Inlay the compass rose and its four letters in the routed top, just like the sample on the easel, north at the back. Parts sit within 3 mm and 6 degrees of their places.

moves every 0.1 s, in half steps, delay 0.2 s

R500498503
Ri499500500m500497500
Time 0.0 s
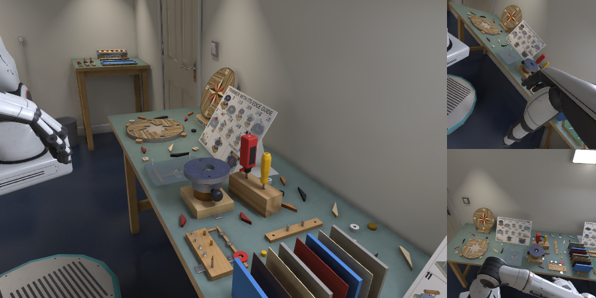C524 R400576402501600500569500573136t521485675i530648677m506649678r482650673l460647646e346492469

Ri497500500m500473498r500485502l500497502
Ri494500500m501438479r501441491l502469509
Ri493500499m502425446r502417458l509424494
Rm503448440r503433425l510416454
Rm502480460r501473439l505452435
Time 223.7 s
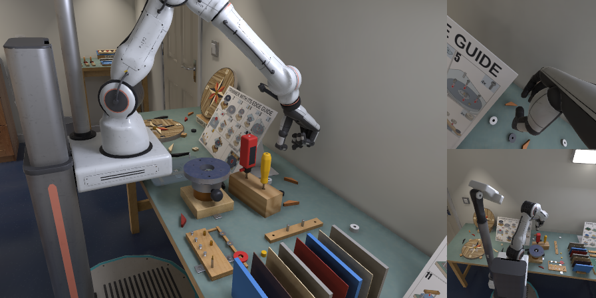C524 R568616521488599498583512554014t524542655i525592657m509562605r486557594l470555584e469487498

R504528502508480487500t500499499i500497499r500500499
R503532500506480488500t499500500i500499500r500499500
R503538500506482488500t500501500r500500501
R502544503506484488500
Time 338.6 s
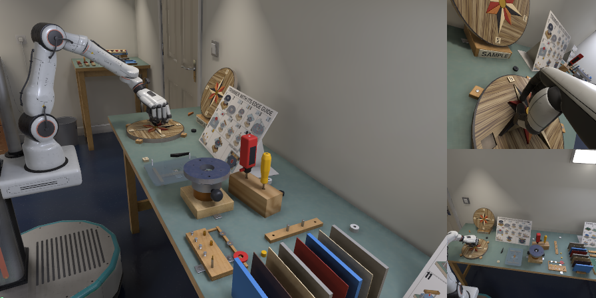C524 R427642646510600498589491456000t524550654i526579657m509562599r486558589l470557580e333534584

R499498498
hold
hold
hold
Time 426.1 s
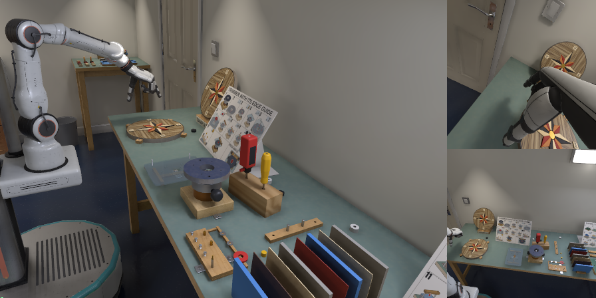C524 R400617682498599517591494541100t521484675i521649676m509562605r486557594l470556585e320530568

hold
hold
hold
hold
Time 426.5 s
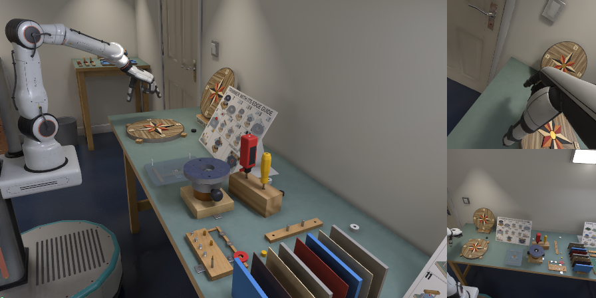C524 R399617682498598517591494542100t521484675i521649676m509562605r486557594l470556585e320530568

hold
hold
hold
hold
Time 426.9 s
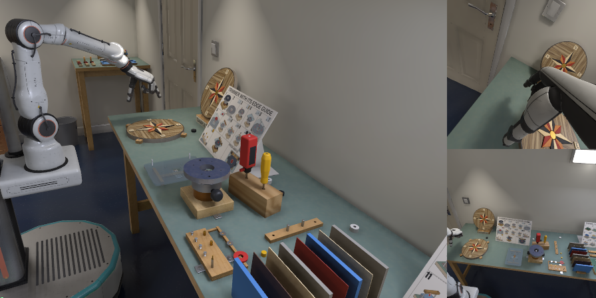C524 R399617682498598517591494542100t521484675i521649676m509562605r486557594l470556585e320530568

done
